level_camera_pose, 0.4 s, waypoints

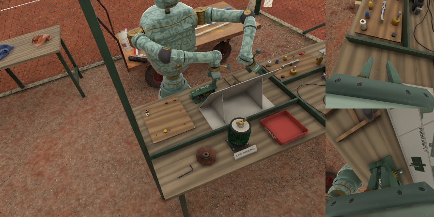R 203 956 1050, 1 100 0, 9 0 -100, 8. L 506 950 1113, 60 77 21, 32 1 -95, 37. Base. Camera 1025, -11 73 67, 99 15 0
R551739513501600500509500400008 L626738528560577521532501405037 B500500500

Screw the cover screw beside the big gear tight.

R551739513501600500426501432000
